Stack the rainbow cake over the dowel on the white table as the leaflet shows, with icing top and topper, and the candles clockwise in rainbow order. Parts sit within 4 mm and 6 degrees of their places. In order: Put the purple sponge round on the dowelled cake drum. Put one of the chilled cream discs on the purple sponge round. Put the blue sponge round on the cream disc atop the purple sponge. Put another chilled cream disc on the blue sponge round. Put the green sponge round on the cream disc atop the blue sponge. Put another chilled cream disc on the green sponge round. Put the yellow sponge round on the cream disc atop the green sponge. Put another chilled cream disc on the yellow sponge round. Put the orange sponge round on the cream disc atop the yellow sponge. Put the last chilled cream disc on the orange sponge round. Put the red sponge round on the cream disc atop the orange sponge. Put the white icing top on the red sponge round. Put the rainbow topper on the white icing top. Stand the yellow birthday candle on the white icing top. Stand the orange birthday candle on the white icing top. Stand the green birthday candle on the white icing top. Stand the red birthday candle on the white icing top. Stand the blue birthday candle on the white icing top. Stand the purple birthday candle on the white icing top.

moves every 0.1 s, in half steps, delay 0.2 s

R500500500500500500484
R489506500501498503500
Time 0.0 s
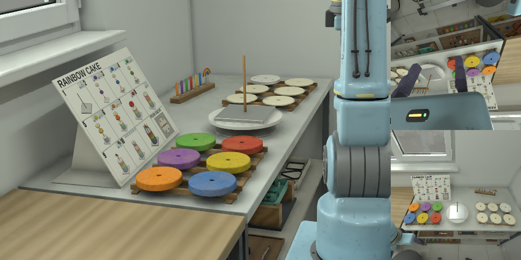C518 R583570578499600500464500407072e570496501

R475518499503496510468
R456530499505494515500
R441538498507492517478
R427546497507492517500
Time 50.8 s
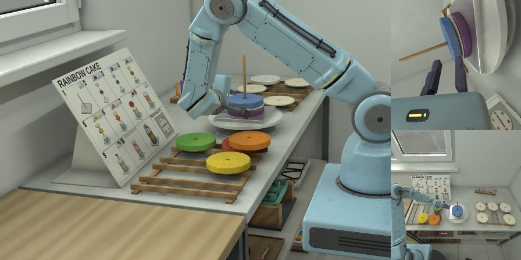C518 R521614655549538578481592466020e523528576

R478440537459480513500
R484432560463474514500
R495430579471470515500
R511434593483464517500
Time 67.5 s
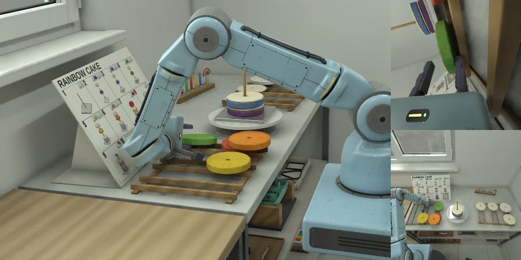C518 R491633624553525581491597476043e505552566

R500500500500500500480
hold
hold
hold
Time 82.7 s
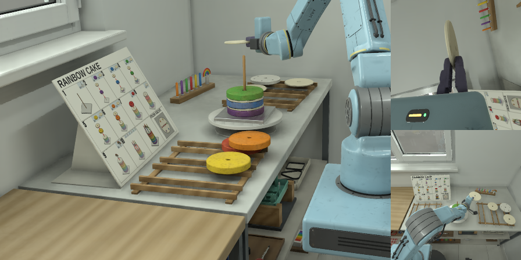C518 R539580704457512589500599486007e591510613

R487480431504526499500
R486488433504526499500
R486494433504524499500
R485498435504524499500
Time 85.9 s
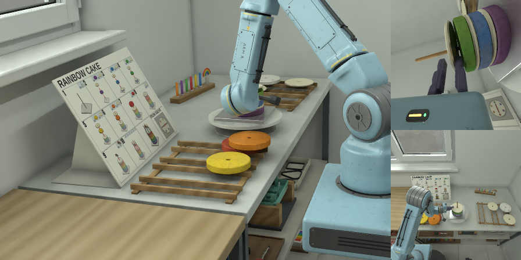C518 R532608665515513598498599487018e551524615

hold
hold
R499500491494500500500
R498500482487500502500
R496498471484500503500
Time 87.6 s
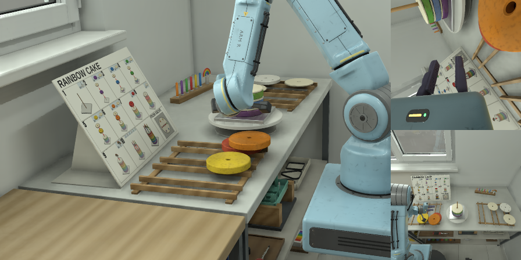C518 R512613611490548587514587453033e545515594

R462532382493470495500e441526451
R469530380493470495500e445526446
R475528376493468495500e450526439
R486524376494468498500e454524432
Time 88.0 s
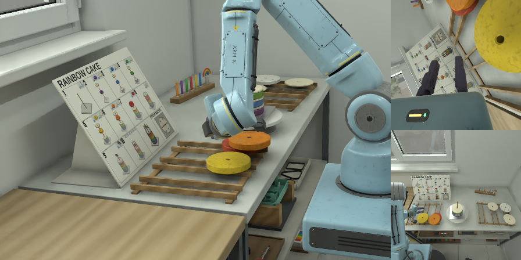C518 R505620589474552581526585454033e532521583

R493522374494468498500e459524426
R501520375496468499500e467522420
R508518371496466501500e473522411
R517516372497466503500e480520403
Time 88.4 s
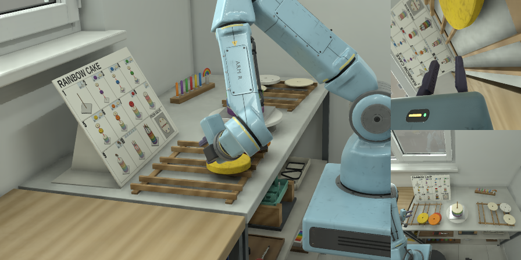C518 R503625561456555571538583459033e523526566

R522514380497468503500e489520402
R528514381498468506500e496522394
R530514388498470510500e504526391
R527514403502472513500e508528396
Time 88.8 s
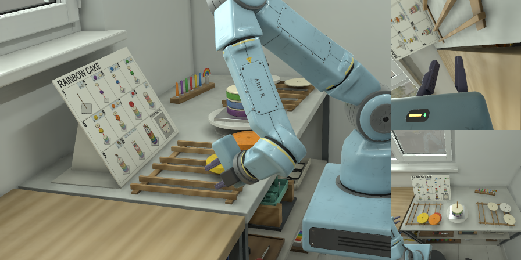C518 R507628533438555556545583468033e520530544

R519514418503474516500
R510514444502478513500
R504512461500482511500
R500506483500490506500
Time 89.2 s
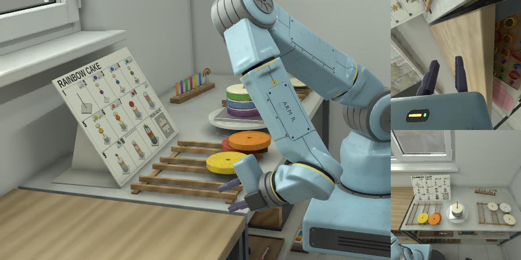C518 R511631515423547543541588478033e523536523

hold
hold
hold
B500495500
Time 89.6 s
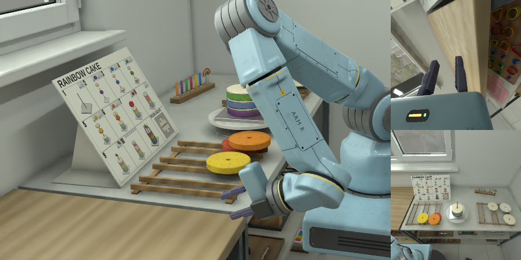C518 R511632513420544540540590480033e523538520

B500484500
B500471500
B500460500
R500500500 B499452500
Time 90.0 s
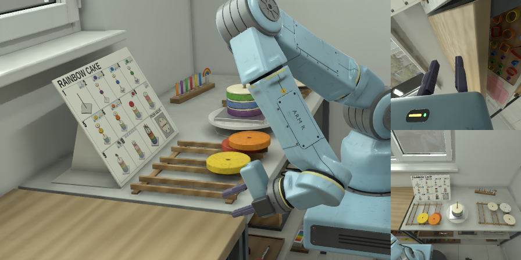C518 R514632519420544540540590480033e525538526

B499446500
B500440500
B500438500
B500439500
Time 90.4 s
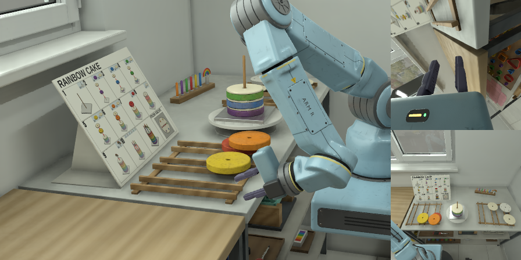C518 R522632541420544540540590480033e534538548

B500442500
B499446500
B499454500
B500462500
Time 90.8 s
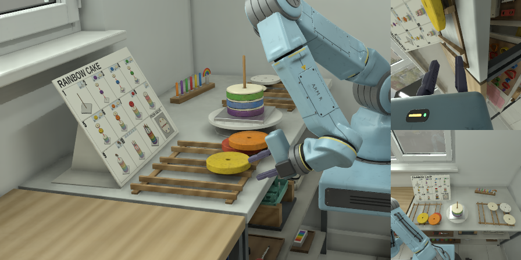C518 R531632566420544540540590480033e543538572

B500472499
B500484500
hold
hold
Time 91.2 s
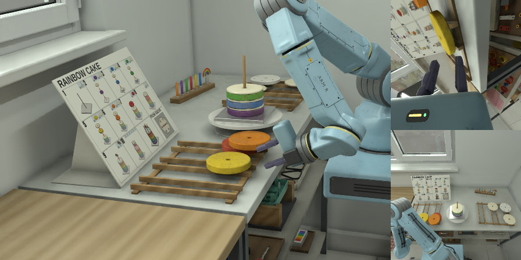C518 R536631578420544540540590480033e548538585

hold
hold
hold
R486508516
R470514530
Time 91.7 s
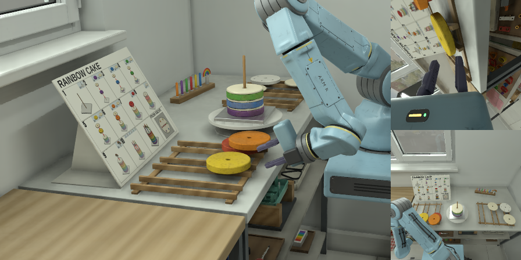C518 R536632577420544540540590480033e547538584

R464518529
R467516520501500503500
R469510516e477516528
R469504514500500500500
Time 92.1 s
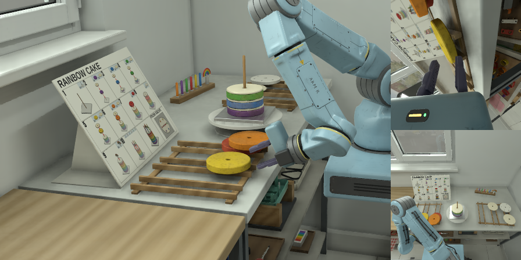C518 R529635583420544540539590481033e543541590

R469500516
R469500514
R471500515
R476500513
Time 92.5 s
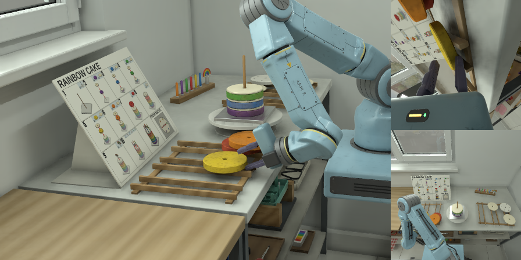C518 R523636586420544540539590481033e539542598

R489508507
R497516503
R490514503e487518508
R479508510
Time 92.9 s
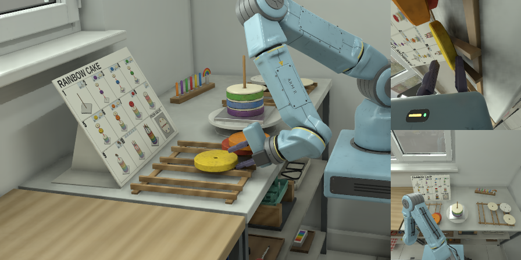C518 R519637588420544540539590481033e537544600

R481506510
R490500505501500503500
R495488502509500512500
R497478501514500520500
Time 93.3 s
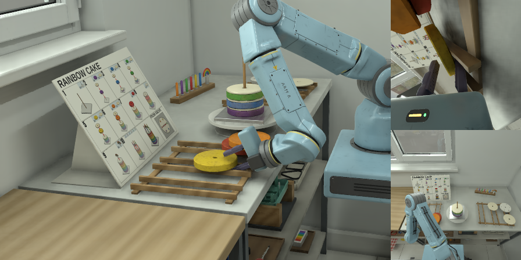C518 R516639590420544540539590481033e535545603

R498474499516500525500
R496474501519498524500
R498482499512498515500
hold
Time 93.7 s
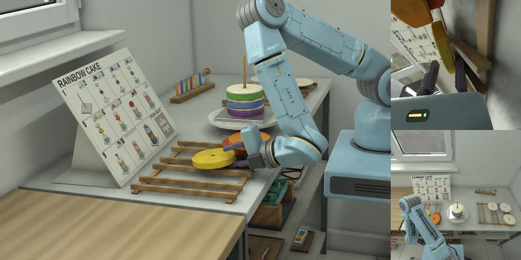C518 R514633590413524544523597493033e540545590

hold
R500500500500500500490
hold
hold
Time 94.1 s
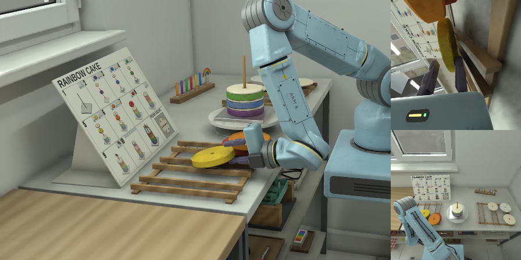C518 R515632590413521544521598494033e540545589

hold
hold
hold
R500500500500500500496
hold
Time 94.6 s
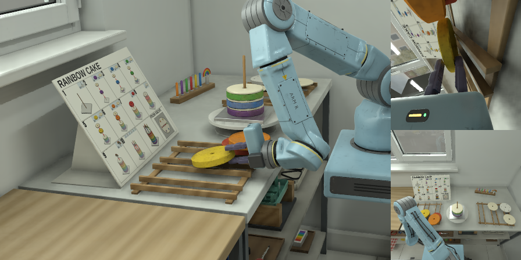C518 R515632590413521544521598494023e540545589

R500500500500500500496
hold
R500498500
R500494500e497498508
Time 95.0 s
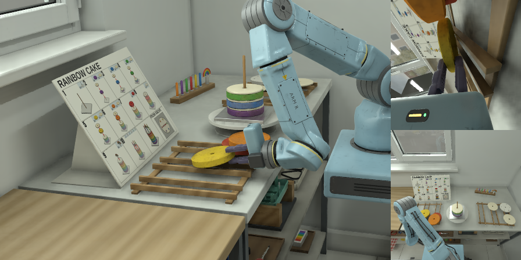C518 R515632590413521544521598494017e540545589

R500488500501500503500
R503480499
R506466496503500510500
R505454498505500517500
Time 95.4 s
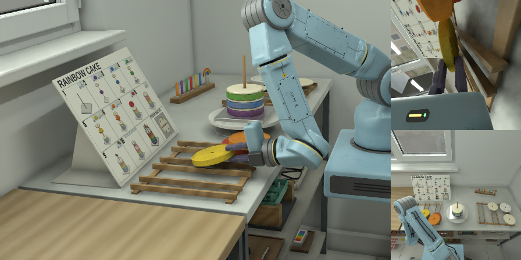C518 R515628590412519544519598495017e541543589

R497444501503500516500e529466496
R485432512499496515500e524452532
R470426523498490512500e521446561
R460424534498486512500e517446583
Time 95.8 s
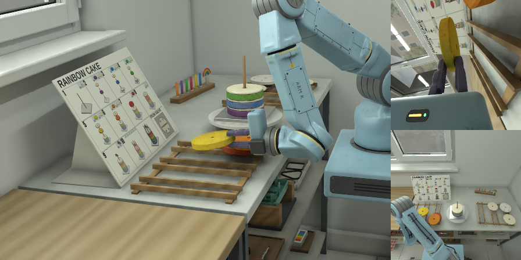C518 R514617591410509543509600496017e547534590

R449426547497484514500e514450597
R444430554496484516500e516458602
R447434559496484516500e521462601
R449436564499482515500
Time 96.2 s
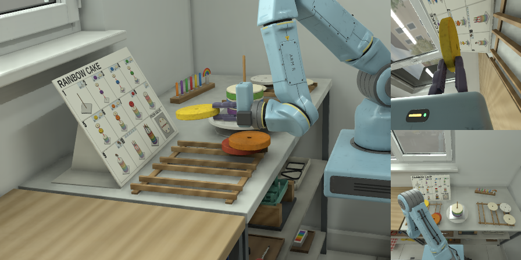C518 R504602600406502533500600494017e551523610

R456436569499482515500
R465440572499484515500
R475444576502484513500
R482448579502484511500
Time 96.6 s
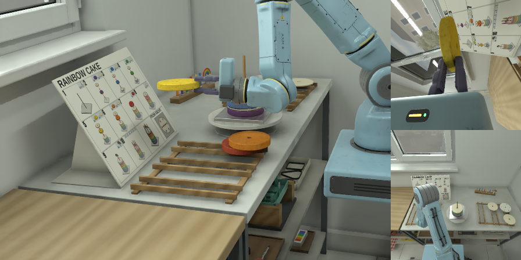C518 R494588615403492521490599493017e559516628

R490450579503482510500
R500452581503482510500
R511456581504484508500
R520460580505484504500
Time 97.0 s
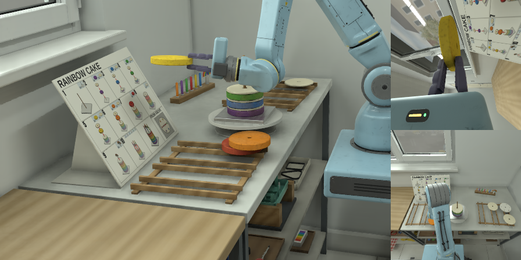C518 R492577632402484508483598493017e570509639

R531464579506482502500
R540472576506482502500
R551478572506482500500
R562484569508482496500
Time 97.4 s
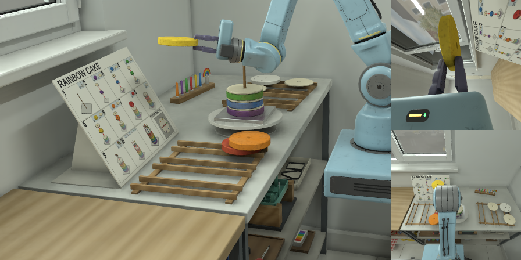C518 R500569652402482493482598495017e583505646

R572494566506482494500
R577504562507480492500
R584514556508480490500
R588522551506480489500
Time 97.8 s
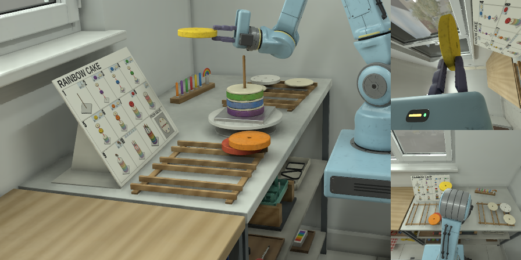C518 R517568666403488479488599498017e593502650

R584528543504480489500
R581532540504480489500
R576532532504482489500
R558530523503482491500
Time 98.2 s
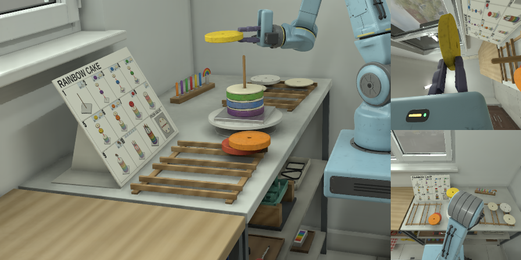C518 R533573674406496466496600500017e599503658

R539526514503484492500
R521520508500486494500
R508512501501490496500
R502506501501496498500
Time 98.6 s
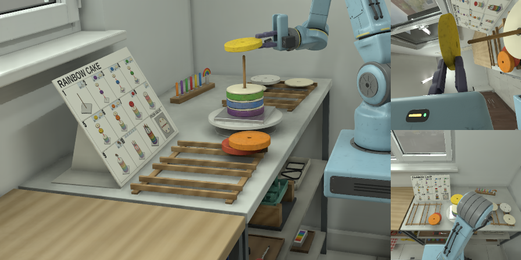C518 R543579678410503456502600501017e600505664

hold
R498500499
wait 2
R496504499497500508500
R492510499495500513500
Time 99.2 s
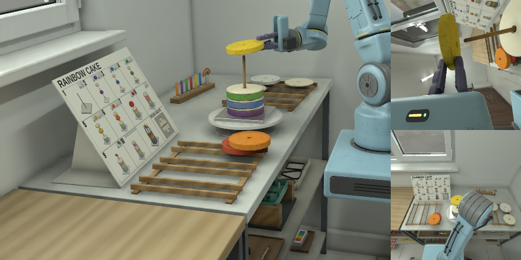C518 R543580678411504454503600502017e599506664

R493518502497500509500
R498524499
R501536498501500498500
R500552500501500496500
